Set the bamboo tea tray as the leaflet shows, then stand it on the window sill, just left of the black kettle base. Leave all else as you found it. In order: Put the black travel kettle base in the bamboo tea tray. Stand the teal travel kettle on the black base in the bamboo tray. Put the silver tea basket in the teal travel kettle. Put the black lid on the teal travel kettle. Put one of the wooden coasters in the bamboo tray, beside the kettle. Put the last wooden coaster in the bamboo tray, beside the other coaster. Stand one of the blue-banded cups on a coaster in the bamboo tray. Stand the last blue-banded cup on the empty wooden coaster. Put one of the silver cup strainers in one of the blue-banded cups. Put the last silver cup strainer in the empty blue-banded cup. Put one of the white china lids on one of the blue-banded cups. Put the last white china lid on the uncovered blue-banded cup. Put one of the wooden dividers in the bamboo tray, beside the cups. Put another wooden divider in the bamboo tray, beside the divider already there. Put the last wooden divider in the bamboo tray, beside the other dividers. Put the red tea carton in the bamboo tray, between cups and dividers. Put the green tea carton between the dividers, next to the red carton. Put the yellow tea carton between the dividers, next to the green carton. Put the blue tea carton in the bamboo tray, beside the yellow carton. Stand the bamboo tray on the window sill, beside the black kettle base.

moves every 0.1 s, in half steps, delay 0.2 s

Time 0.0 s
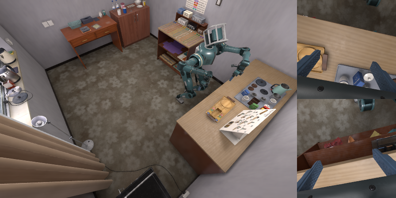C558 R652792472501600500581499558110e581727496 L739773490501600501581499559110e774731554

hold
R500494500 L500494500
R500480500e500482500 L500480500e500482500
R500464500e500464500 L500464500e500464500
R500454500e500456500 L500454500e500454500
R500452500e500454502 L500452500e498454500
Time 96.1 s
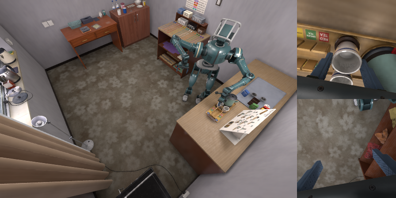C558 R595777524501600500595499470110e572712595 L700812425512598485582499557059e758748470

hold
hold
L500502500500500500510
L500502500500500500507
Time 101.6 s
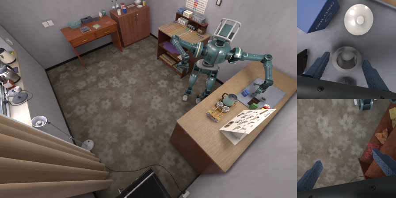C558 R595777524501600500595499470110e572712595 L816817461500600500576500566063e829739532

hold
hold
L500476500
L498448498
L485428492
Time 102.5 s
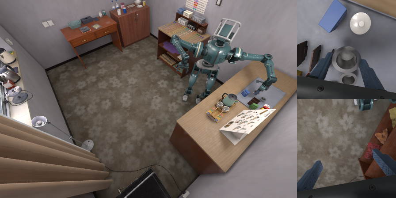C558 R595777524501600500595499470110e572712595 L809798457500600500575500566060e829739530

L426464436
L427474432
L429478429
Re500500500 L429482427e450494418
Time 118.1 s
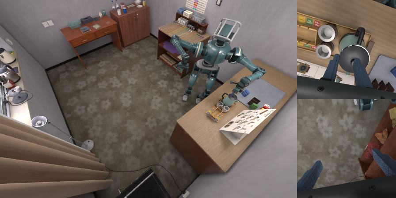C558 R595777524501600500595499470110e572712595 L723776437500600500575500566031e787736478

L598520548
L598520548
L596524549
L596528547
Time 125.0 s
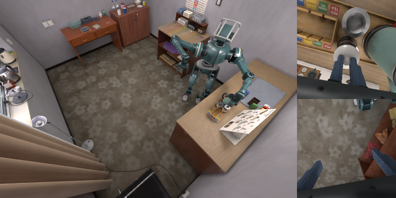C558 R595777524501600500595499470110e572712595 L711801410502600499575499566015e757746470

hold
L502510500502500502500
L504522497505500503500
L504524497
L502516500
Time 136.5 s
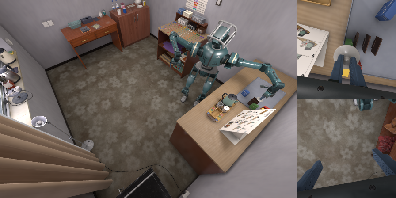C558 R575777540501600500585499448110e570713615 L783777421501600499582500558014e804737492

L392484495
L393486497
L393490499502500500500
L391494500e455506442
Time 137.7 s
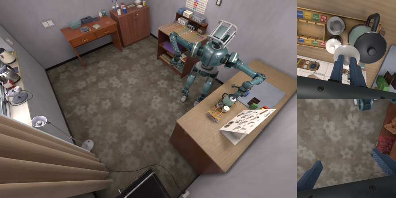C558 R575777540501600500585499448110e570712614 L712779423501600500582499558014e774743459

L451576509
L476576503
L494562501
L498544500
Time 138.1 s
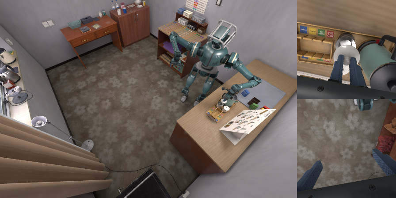C558 R575777540501600500585499448110e570712614 L700794425501600500582500558014e767749456

L500522500
hold
hold
hold
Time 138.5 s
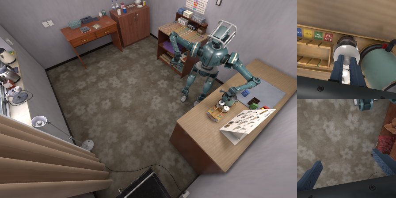C558 R575777540501600500585499448110e570712614 L700801425500600500582500558014e768751456

hold
L498512500
L494524501
L496524501
L498518500
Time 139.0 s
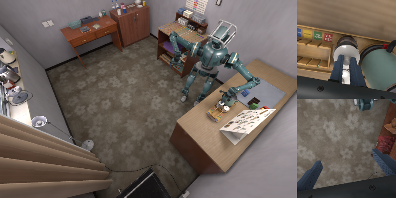C558 R575777540501600500585499448110e570712614 L699803425500600500582500558014e767752456

L500510500
hold
hold
L500502500500500500510
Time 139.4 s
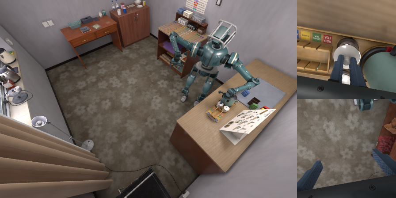C558 R575777540501600500585499448110e570712614 L699805425500600500582500557014e767753456

hold
hold
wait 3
L500466500
L502432502500500500494e504472497
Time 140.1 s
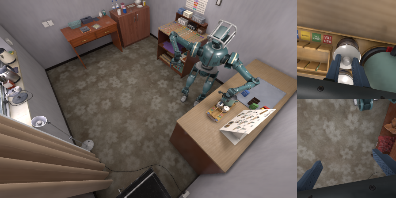C558 R575777540501600500585499448110e570712614 L699806425500600500582500557024e767753456

L512410502
L527404504
L553414504
L580434507
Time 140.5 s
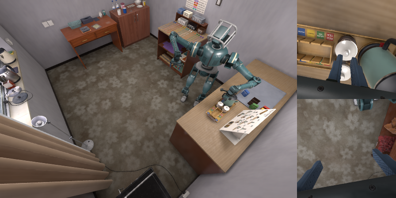C558 R575777540501600500585499448110e570712614 L701790425500600499582500558018e769746456

L598458510
L605478511
L607494511
L607504511
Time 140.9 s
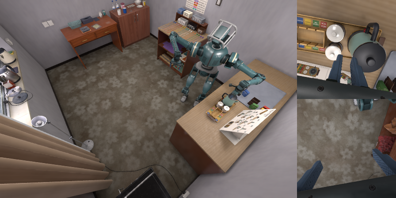C558 R575777540501600500585499448110e570712614 L719778427500600499582501558018e784742465

L609514510
L606518509502498500500
L606524509
L606528509
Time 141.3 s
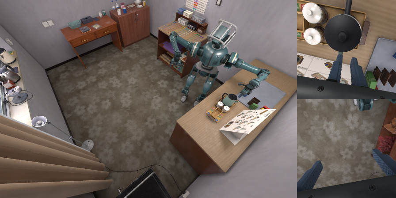C558 R575777540501600500585499448110e570712614 L743779429500600500582500558018e798739481

L605532511e536488569
L602534509
L602536507
L602538509
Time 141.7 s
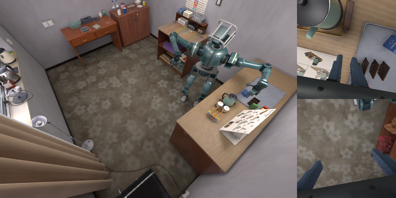C558 R575777540501600499585499448110e570712615 L766785432500600501581500558018e806735497

L600542510
L596546508
L588546507500498500500
L578544507
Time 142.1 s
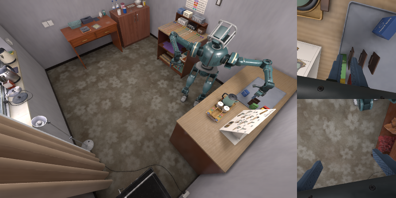C558 R575777540501600499585499448110e570712615 L789794434500600501581500558018e809732506

L555538506e503508508
L535532503
L518518499
hold
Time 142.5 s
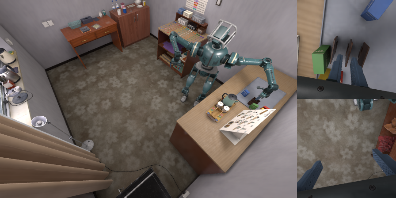C558 R575777540501600499585499448110e570712614 L803803436499600501581500559018e810733508

hold
hold
hold
L498518498498500498500
L495536497496500499500
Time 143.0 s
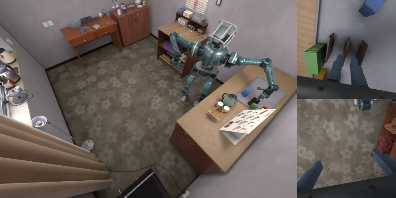C558 R575777540501600500585499448110e570712614 L805805435500600501581500559018e810733508

L496544499498500498500
L498544498
L500536498
L500524500
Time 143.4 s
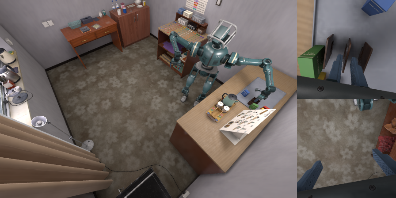C558 R575777540501600500585499448110e570712614 L804814435501600499581499559018e809734506

L500512502
L500504500
hold
L500500500500500500481
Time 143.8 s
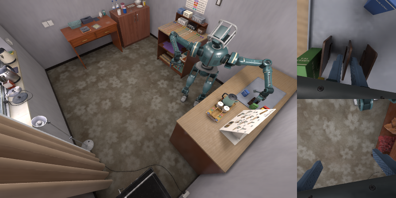C558 R575777540501600500585499448110e570712614 L804817435501600499581500559018e809734505

hold
hold
hold
hold
hold
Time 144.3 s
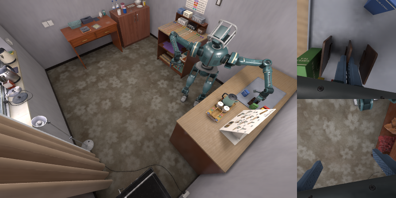C558 R575777540501600500585499448110e570712614 L804817435501600499581500559003e809734505

L500474500
L500448498
L493424495
L480410491
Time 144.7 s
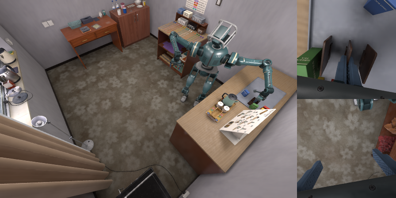C558 R575777540501600500585499448110e570712614 L804813435501600499581500559003e809733507

L459416480
L439430466
L423446457e487518449
L416458454500498500500
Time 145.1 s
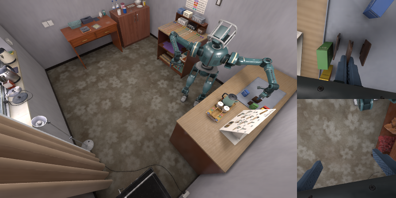C558 R575777540501600500585499448110e570712614 L798795432501600499581500559003e809732504

L412466452
L412474452
L408480453
L406484453
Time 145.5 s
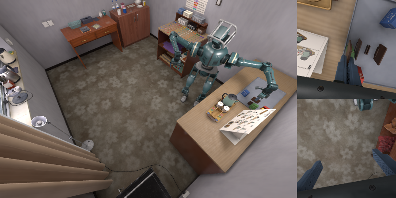C558 R575777540501600500585499448110e570712614 L779786421501600499580500560003e803737490

L405488455500498500500
L403492458
L401496462
L402500466
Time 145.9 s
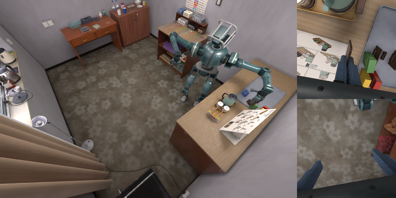C558 R575777540501600500585499448110e570712614 L759783411501600499580499560003e793741474

L401502470
L399504474500498500500
L396508481e433502453
L397512487
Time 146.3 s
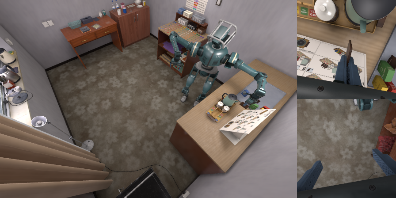C558 R575777540501600500585499448110e570712614 L737783404501600499580499561003e778744461

L398516495
L399522501500498502500
L400530508
L405536514
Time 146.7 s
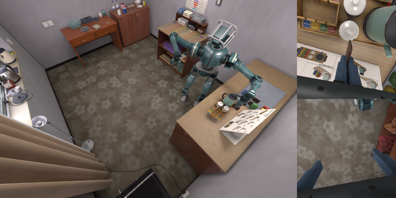C558 R575777540501600500585499448110e570712615 L714786401501600499579499561003e763745453

L415542516
L432546516
L457546510
L477542505
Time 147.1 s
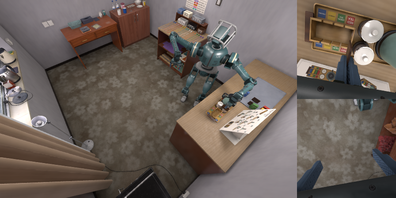C558 R575777540501600500585499448110e570712614 L694795404501600499579500562003e751750450

L490532503
L498520500
L500510500
L500508500
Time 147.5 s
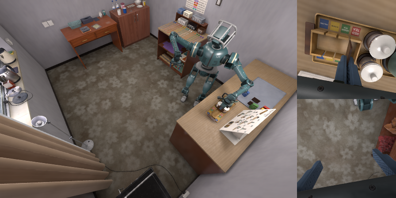C558 R575777540501600500585499448110e570712614 L689803405501600499579500562003e749753450

hold
hold
hold
L502502502
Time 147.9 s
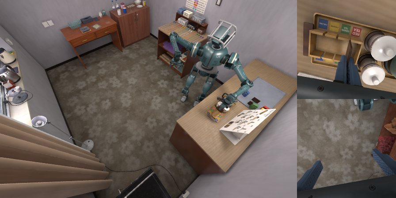C558 R575777540501600500585499448110e570712615 L690804405501600499579500562003e749753450

L502506502
L502508500
L500508500
L500508500
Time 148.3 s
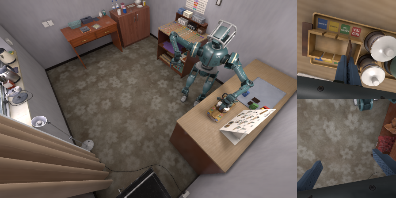C558 R575777540501600500585499448110e570712615 L690805406501600499579500562003e750754450

L500508500
L500506500
hold
hold
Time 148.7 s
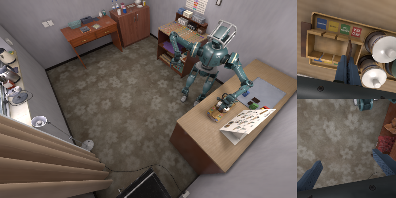C558 R575777540501600500585499448110e570712615 L690807406501600499579500562003e750754450

hold
L500514500
L500528500
L500534500e498504500
L500532498e496506501
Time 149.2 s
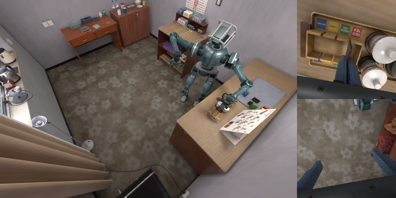C558 R575777540501600500585499448110e570712615 L690809406501600499579500562003e750756451

L500526498e498508502
L500520500
hold
L500502500
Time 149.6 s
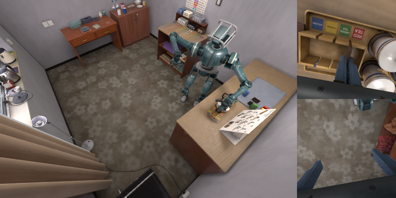C558 R575777540501600500585499448110e570712614 L690815405501600499579500562003e749757451

hold
L500500500500498500500
hold
hold
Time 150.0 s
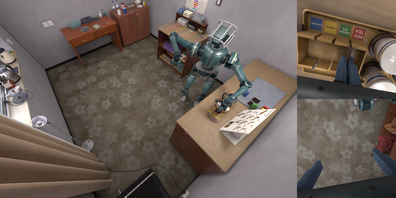C558 R575777540501600500585499448110e570712614 L690816405501600499578500562003e749757451

L500500500500500500511
hold
hold
hold
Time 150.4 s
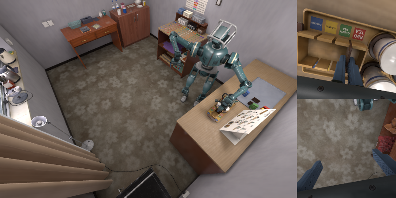C558 R575777540501600500585499448110e570712614 L690816405501600499578500562014e749757451

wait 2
L500468500
L502432500500500500504
L508406503
L519400507
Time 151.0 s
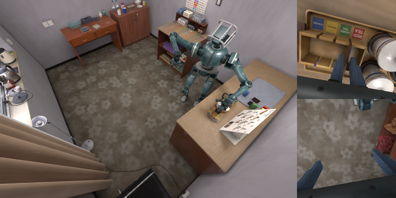C558 R575777540501600500585499448110e570712614 L690809405501600499578500562016e750755451

L544406512500502500500
L567422519
L587442526
L595458529e584478532
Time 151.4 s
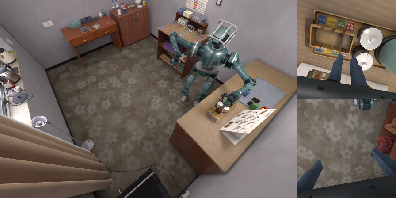C558 R575777540501600500585499448110e570712614 L699789408500600499579501562018e759748452

L603472529502502500500e589478542
L605482529
L605490529
L606498531500502498500
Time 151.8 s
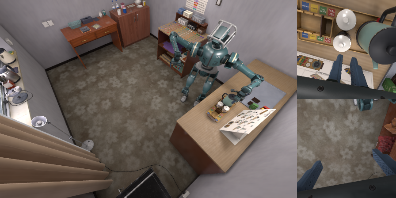C558 R575777540501600500585499448110e570713615 L721782414500600499579501561018e778744461

L608504531
L606506531502502500500
L606510531
L605514529
